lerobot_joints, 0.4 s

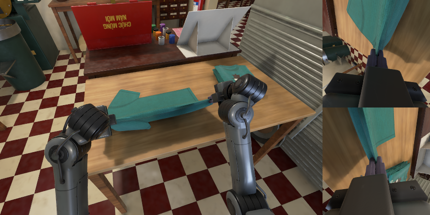R joints 38 9 4 103 37 -105 -129, 634 -362 894, 64 0 -77, 77 0 64, 6. L joints 40 -11 -10 99 -43 -105 -39, 633 75 893, 64 0 -77, -77 0 -64, 6. Torso joints 201. Base. Head -16 46. Camera 237 -22 1335, 67 -19 -72, -28 -96 0
{"right_j1.pos": 37.8, "right_j2.pos": 8.6, "right_j3.pos": 4.1, "right_j4.pos": 103.5, "right_j5.pos": 36.8, "right_j6.pos": -104.8, "right_j7.pos": -129.5, "right_grip.pos": 6, "left_j1.pos": 40.1, "left_j2.pos": -10.7, "left_j3.pos": -9.5, "left_j4.pos": 99.3, "left_j5.pos": -42.6, "left_j6.pos": -105.3, "left_j7.pos": -38.8, "left_grip.pos": 6, "t1.pos": 200.7, "forward.pos": 0.0, "left.pos": 0.0, "turn_left.pos": 0.0, "pan.pos": -16.1, "tilt.pos": 46.0}

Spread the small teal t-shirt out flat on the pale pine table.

{"right_j1.pos": 32.2, "right_j2.pos": 6.7, "right_j3.pos": 6.1, "right_j4.pos": 109.5, "right_j5.pos": 37.5, "right_j6.pos": -102.6, "right_j7.pos": -131.7, "right_grip.pos": 8, "left_j1.pos": 35.0, "left_j2.pos": -8.4, "left_j3.pos": -12.4, "left_j4.pos": 105.2, "left_j5.pos": -44.8, "left_j6.pos": -103.7, "left_j7.pos": -34.9, "left_grip.pos": 8, "t1.pos": 199.7, "forward.pos": 0.0, "left.pos": 0.0, "turn_left.pos": 0.0, "pan.pos": -16.1, "tilt.pos": 46.0}
